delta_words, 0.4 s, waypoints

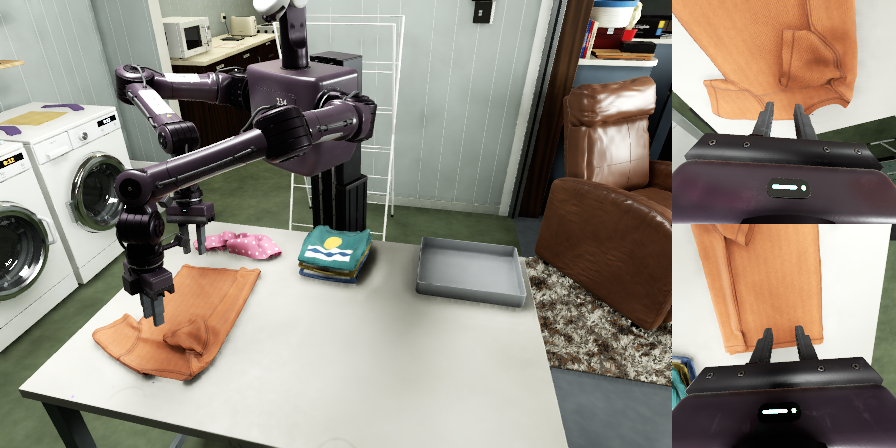R -373 615 929, 1 96 -27, -97 7 21, 32. L -393 624 689, -7 99 -10, 77 -1 -64, 29. Base. Camera 1513, -1 51 86, 100 1 0

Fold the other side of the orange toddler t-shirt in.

R left 55 down 50 away 15 tipleft 3 L left 135 down 29 away 46 tipnear 7 cw 3 tipleft 5 open 4 B500500500
